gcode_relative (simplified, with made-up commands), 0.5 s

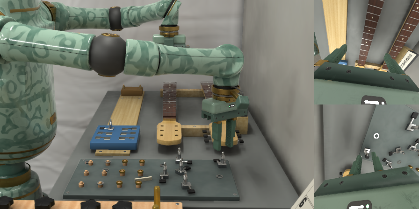R 640 -191 65, 0 0 -100, -83 -55 0, 30. L 501 253 164, 1 -1 -100, 100 0 1, 110. Base. Camera 502 -1183 469, -3 96 -29, 100 3 -1

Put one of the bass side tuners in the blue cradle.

T1 G91 G1 X0.5 Y-0.4 Z-7.9 A0.1 B0.3 C-0.2 S29.9
T2 G91 G1 X0.3 Y-0.2 Z-0.2
